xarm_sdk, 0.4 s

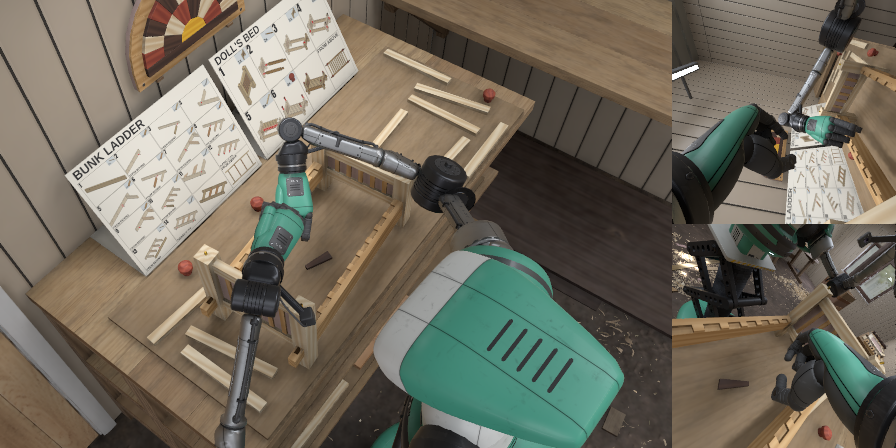R 469 -300 157, -3 13 -99, -46 88 13, 12, tips 17 28 106, 17 66 108, 6 43 74, -10 40 66, -21 39 59. L 462 -175 351, 55 -53 -64, 33 85 -42, 16, tips 15 -25 124, 15 -68 126, 6 -44 74, -10 -40 66, -22 -39 60. Base. Camera 111 422 1320, 21 -54 -82, -93 -36 0
right.set_servo_cartesian([468.7, -299.5, 156.6, 172.4, 2.2, -152.4])
right.set_gripper_position(106)
right.move_thumb(17.3, 27.8, 106.5)
right.move_index(17.3, 66.5, 107.9)
right.move_middle(6.1, 43.0, 73.9)
right.move_ring(-9.9, 40.1, 65.9)
right.move_little(-21.3, 39.3, 59.3)
left.set_servo_cartesian([461.8, -174.7, 351.0, -147.0, 40.0, -178.5])
left.set_gripper_position(138)
left.move_thumb(14.7, -25.4, 124.1)
left.move_index(15.2, -68.4, 125.7)
left.move_middle(6.2, -43.6, 74.2)
left.move_ring(-9.9, -40.0, 65.9)
left.move_little(-21.6, -39.0, 59.6)
base.move(0.0, 0.0, 0.0)

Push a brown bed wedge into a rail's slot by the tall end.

right.set_servo_cartesian([453.9, -305.4, 70.4, 178.9, 0.9, -130.1])
right.set_gripper_position(108)
right.move_thumb(17.2, 27.8, 106.4)
right.move_index(17.1, 65.8, 107.8)
right.move_middle(6.1, 43.0, 73.6)
right.move_ring(-10.0, 40.2, 65.7)
right.move_little(-21.1, 39.3, 59.3)
left.set_servo_cartesian([461.8, -174.5, 350.5, -147.0, 40.0, -178.5])
left.set_gripper_position(133)
left.move_thumb(14.5, -25.7, 124.1)
left.move_index(15.0, -68.0, 125.7)
left.move_middle(6.3, -43.7, 74.6)
left.move_ring(-10.0, -40.7, 65.4)
left.move_little(-21.4, -39.0, 59.7)
base.move(0.0, 0.1, 0.0)
